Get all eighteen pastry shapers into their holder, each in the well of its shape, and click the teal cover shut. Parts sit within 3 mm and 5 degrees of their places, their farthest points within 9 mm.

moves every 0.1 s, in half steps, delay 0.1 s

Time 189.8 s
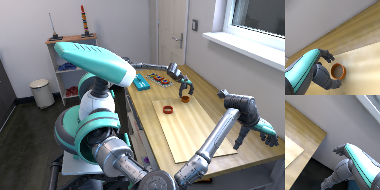C529 R590624378500600500597500525096t515488623i521606624m504606625r487607622l472604602e506606320 L563657528500600499413500450064t515492624i524413625m506414625r490460566l478461560e463611550

L500524500t500498500i500503500m500503500
L500520500t500495500i500505500m500505500
L500514500i500505500m500505500
Lt500496500i500505500m500505500
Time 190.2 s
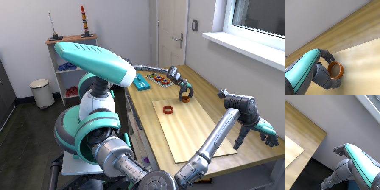C529 R590624378500600500597500525096t515488623i521606624m504606625r487607622l472604602e506606320 L563662528500600500413500450058t515490624i524417625m506417625r490460566l478461560e463613550

Lt500496500i500505500m500505500
Lt500496500i500505500m500505500
Lt500501500i500505500m501500500
Lt500499500i500501500m500501500
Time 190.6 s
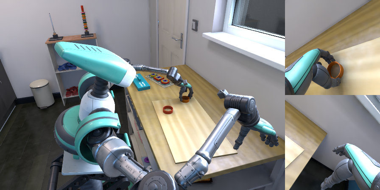C529 R590624378500600500597500525096t515488623i521606624m504606625r487607622l472604602e506606320 L563663528500600500413500450051t515487625i524422626m506421625r490460566l478461560e463614550

L500496500t500498500r500500499l501500499
L500486500t500496500r500500498l501500498
L498474502
L493460510502500500500
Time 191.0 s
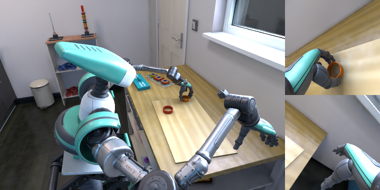C529 R590624378500600500597501525096t515488623i521606624m504606625r487607622l472604602e506606320 L563661528501600499413500450051t515488625i524422626m506421626r490460565l479461558e463613550

L488452523502498500500r500499499
L477460551500496500500
L463474576500494500500l500499499e449492519
L456488591500494500500e441498520
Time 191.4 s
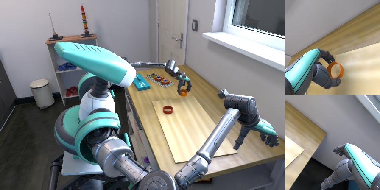C529 R590624377499600500597500525096t515488623i521606624m504606625r487607622l472604602e506606320 L559653536500600500414500448051t515487625i524422626m506421626r490459564l479461558e459611551

L453496597500492500500e437502518
L451500601500492500500
L453498601500492500500
L451500601500492500500
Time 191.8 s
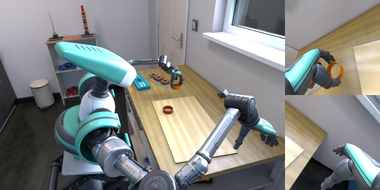C529 R590624378500600500597500525096t515488623i521606624m504606625r487607622l472604602e506606320 L549652556501600500417501444051t515487625i524422626m506421626r490459563l479460557e446612555

L453498599500494500500
L451498599500494500500
L453500599500492500500
L453500601500492500500
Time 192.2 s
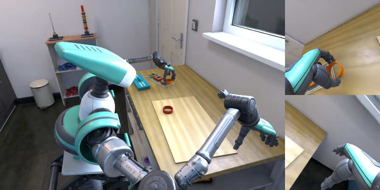C529 R590624378500600500597500525096t515488623i521606624m504606625r487607622l472604602e506606320 L539652577501600500420500440051t515487625i524422626m506421626r490459563l479460557e436613557

L453498601500492500500
L451498601502492500500
L451500599502492500500
L453498601500492500500
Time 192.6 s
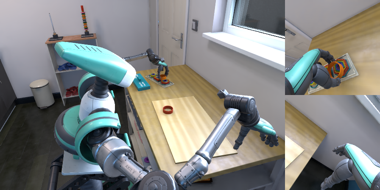C529 R590624378500600500597500525096t515488623i521606624m504606625r487607622l472604602e506606320 L528652599500600500424500435051t515487625i524422626m506421626r490459563l479460557e430614557

L453498599500492500500
L456500595502494500500
L458500591502494500500e514492501
L463504578500494500500
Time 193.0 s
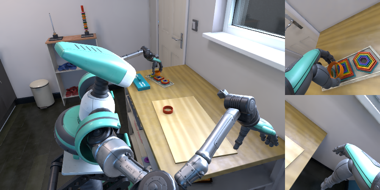C529 R590624378500600500597500525096t515488623i521606624m504606625r487607622l472604602e506606320 L518652619500600500427500432051t515487625i524422626m506421626r490459563l479460557e430614557

L472508562
L479516541502496500500
L488514525
L493508514
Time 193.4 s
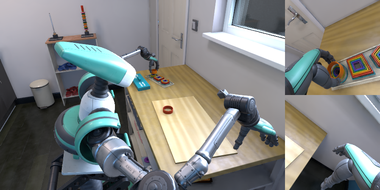C529 R590624378500600500597500525096t515488623i521606624m504606625r487607622l472604602e506606320 L513655631500600500429500429051t515487625i524422626m506421626r490459563l479460557e434613557

L498502504
hold
hold
L500504498
L500510498500500502500
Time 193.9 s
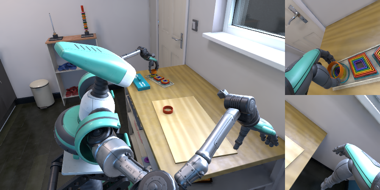C529 R590624378500600500597500525096t515488623i521606624m504606625r487607622l472604602e506606320 L512655632500600500429500429051t515487625i524422626m506421626r490459563l479460557e435614557

L500512500
L500510500
L500510500
L500510500
